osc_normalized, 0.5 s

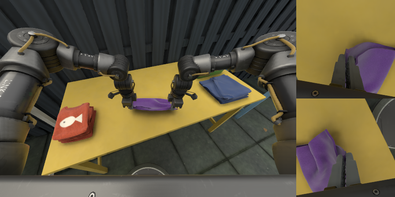R 484 -155 908, 0 3 -100, -100 2 0, 4. L 490 105 910, 2 -4 -100, 100 -2 2, 4. Base. Camera 128 0 1419, 65 0 -76, 0 -100 0

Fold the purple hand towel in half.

[0.147, 0.000, 0.452, 0.038, -0.037, 0.000, 1.00, 0.130, 0.004, 0.452, -0.047, -0.047, 0.000, 1.00, 0.000, 0.000, 0.000]
